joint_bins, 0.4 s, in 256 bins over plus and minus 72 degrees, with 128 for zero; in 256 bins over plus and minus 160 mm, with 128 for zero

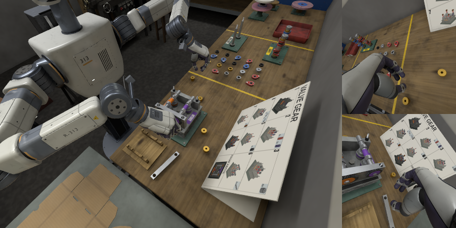R joints 97 41 -83 107 81 -66 30, 551 -72 167, 0 1 -100, 77 64 1, 28, tips 15 25 124, 24 68 125, 6 68 125, -10 40 66, -21 39 60. L joints 125 70 -117 133 66 -92 99, 452 322 136, 0 0 -100, -79 -62 0, 12, tips 15 -33 125, 24 -60 126, 7 -60 125, -10 -41 66, -21 -39 60. Torso joints 624. Camera 766 -271 657, -40 44 -80, 80 60 -6

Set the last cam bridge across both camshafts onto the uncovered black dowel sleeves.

126 129 120 133 107 123 162 75 128 128 128 128 128 128 128 128 128 128 128 128 128 128 128 128 128 128 128 128 128 128 35 128 128 128 128 128 128 128 128 128 128 128 128 128 128 128 128
